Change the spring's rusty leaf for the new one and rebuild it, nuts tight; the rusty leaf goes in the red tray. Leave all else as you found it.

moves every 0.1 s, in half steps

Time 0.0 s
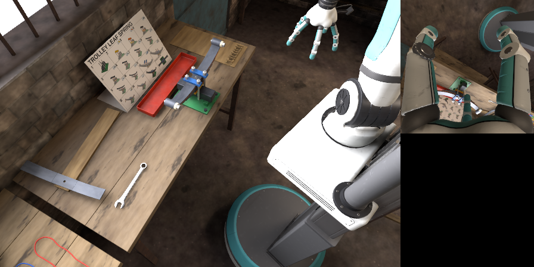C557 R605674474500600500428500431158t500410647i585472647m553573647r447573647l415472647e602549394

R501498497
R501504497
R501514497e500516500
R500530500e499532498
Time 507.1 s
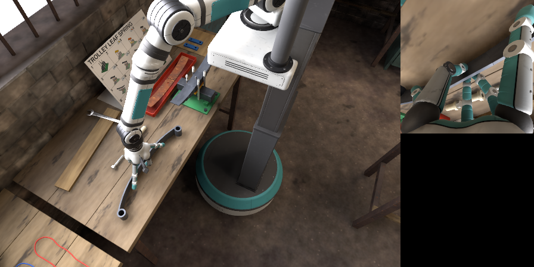C557 R434759382500600500411500545005t500488648i609465633m507508648r494507651l389464631e477609414

Rm495495502r502499499
Rt500512493i503499497m492491493r510488490l499500499
Rt500523485i500501500m487484484r515481482l502501502
Rt500523485i497501503m486484481r516481483l506502505
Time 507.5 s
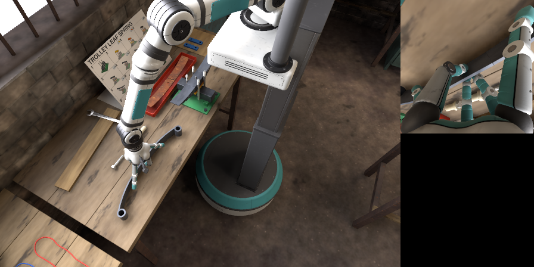C557 R434759382500600500411500545001t500490646i607465634m506505648r494505649l391465632e477609414

Rt500523485i495502504m486484483r516481483l507502506
Rt500524483i495501503m486482483r518478481l507502506
Rt500526480i496501503m485481481r519476478l506502505
Rt500527479i494502504m484480480r520475476
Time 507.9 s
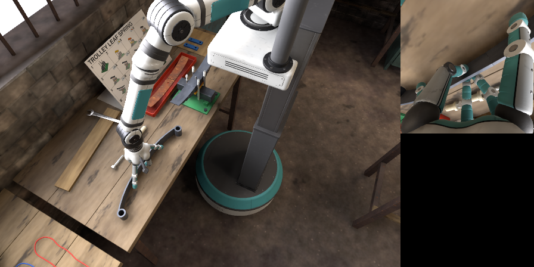C557 R434759382500600500411500545000t500491646i602467638m505505646r494505649l398467639e477609414

Ri494502504
Ri496501502
Ri497501502m485480481
Ri497501502
hold
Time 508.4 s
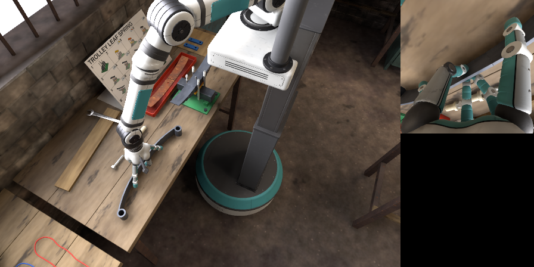C557 R434759382500600500411500545000t500491645i596469642m505505646r494505649l401468641e477609413

hold
R501494504499500498500r521475475
R501492504499500496500
R501490504496500493500
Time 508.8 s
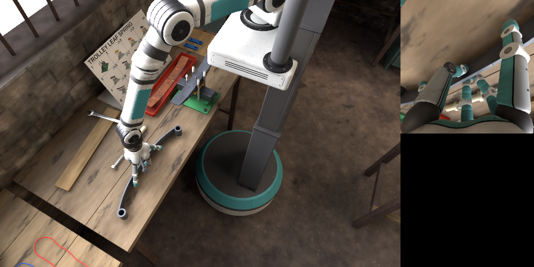C557 R434759382501600500411501546000t500491646i594469644m505505646r494505649l401468641e477609414

R501486502495500491500
R501480502495500491500
R500476500495500491500
R500474500495500491500
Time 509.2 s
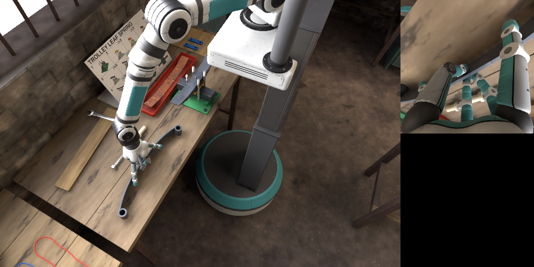C557 R434757382508600497411508546000t500490646i594469644m505505646r494505649l401468641e476609416

R498474501492500490500
R499474503492500490500
R501466502494498489500
R501466502494498489500
